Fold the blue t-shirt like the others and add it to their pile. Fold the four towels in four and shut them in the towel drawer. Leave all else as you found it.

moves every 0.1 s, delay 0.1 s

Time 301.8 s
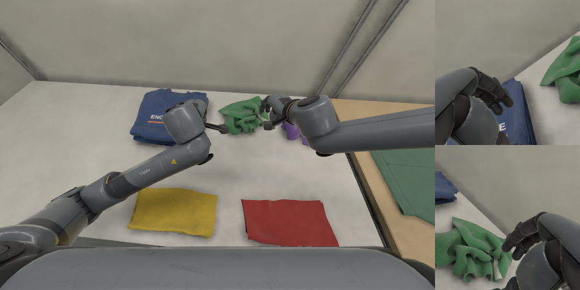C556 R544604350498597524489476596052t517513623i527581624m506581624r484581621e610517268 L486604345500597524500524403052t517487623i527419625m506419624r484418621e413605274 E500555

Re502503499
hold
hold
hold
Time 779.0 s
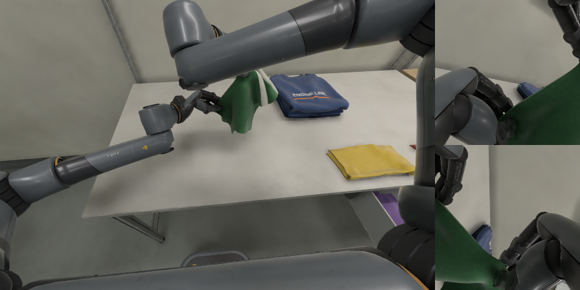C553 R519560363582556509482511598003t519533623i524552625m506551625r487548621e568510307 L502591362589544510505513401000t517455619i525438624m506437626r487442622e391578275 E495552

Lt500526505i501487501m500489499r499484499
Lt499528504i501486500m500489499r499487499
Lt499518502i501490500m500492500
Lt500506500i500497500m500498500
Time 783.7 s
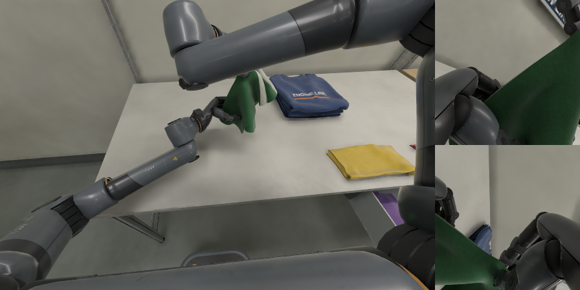C553 R519560363582556509482511598003t519533623i524553626m506551625r487548621e568510307 L516595363597524510507514401041t517482624i526424625m506424625r485424621e409601272 E495552

L485498498500501499500i501492500r499492500
L481497498
L478496498499501499500
L476496497499501498500
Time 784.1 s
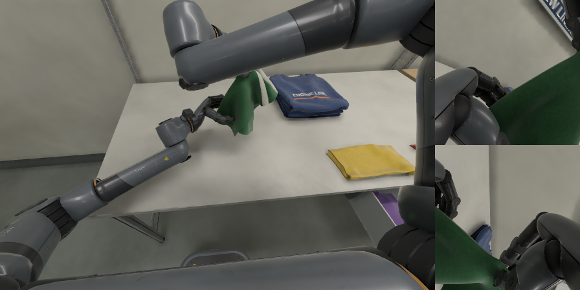C553 R519560363582556509482511598003t519533623i524553626m506551625r487548621e568510307 L509594362597523509506513401057t517490624i527417625m506416625r484416621e402597269 E495552

L475495496
R499499500 L476494496500501498500
R499497499 L476493496499502496500
R499494499500500502500 L475493495499503494500
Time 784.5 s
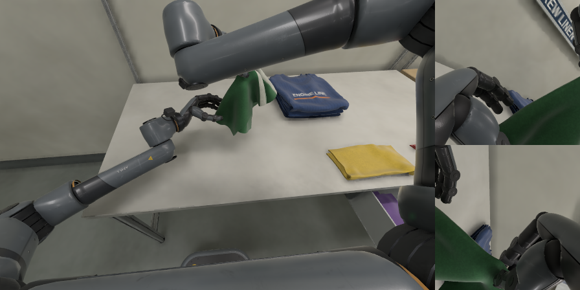C553 R519560363582556509482511598003t519533623i524553626m506551625r487548621e568510307 L498592360598519507505512401057t517490624i527417625m506416625r484416621e394592265 E495552

R499488499501499503500 L474491495499503492500
R498482498501499503500 L475489494499503491500
R497478498501500503500 L476489493499503491500
R497476498501500503500 L478489493499503491500e492497487
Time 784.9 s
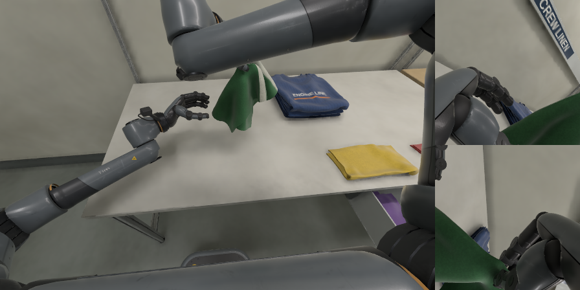C553 R518553363579560511480509598003t519533623i524553626m506551625r487548621e570508305 L487587358600507503502510401057t517490624i527417625m506416625r484416621e388588259 E495552

R497475498501499503500e501489493 L482490494499503491500
R497475498500499503500e499484490 L487491494499503490500
R497476498501500503500e498482488 L490491494499502490500
R497476498501500503500e499487490 L492493494499502490500
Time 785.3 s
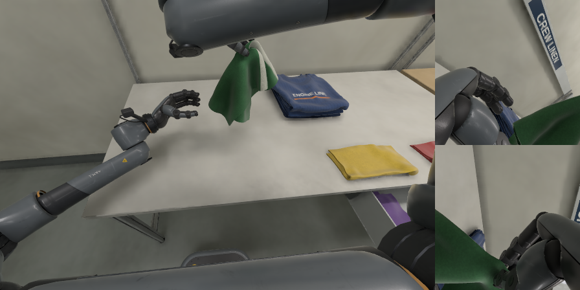C553 R517543362576563512479506598003t519533623i524553626m506551625r487548621e570502301 L480583355600493499500509400057t517490624i527417625m506416625r484416621e387589255 E495552

R497476498501499503500e501491492 L494493494499502490500
R498476498501499502500 L495493495498501490500
R498475498501499502500 L495493495499501490500
R498474498501499503500 L496494494499502490500
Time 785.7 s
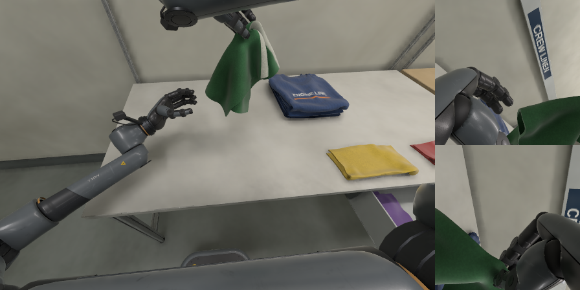C553 R515532361574566514478504597002t519533623i524553626m506551625r487548621e570498298 L477579352597478497499507400057t517490624i527417625m506416625r484416621e388593252 E495552

R497473498501499503500 L497494494499502490500
R497474498501499503500 L497495494499502491500
R497475498 L498496495499501491500
R498477498501500502500 L499496495499501492500
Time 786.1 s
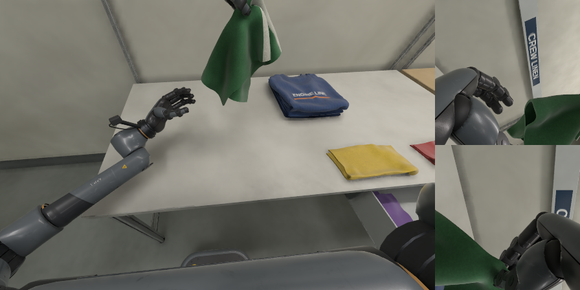C553 R514521361571569516477502597002t519533623i524553626m506552625r487548621e570496296 L476576350593464495497506400057t517490624i527417625m506416625r484416621e390596249 E495552

R498482498501500502500e498493494 L500497496499501494500
R499487499 L501498498500501496500
R500493499501499500500 L501499499
R500498500 L500500500500500499500
